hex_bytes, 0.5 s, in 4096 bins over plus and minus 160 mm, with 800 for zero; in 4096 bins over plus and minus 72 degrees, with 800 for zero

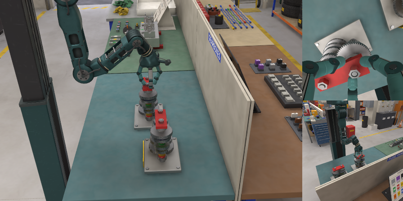R -29 692 1361, -1 100 0, -82 -1 -57, 34, tips 0 -24 152, 20 12 153, -25 15 154. Base. Camera 914, -2 50 87, 100 4 0

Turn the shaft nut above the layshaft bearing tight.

6BB88F7FC800800800C9A80080080080080080080E807803800800800
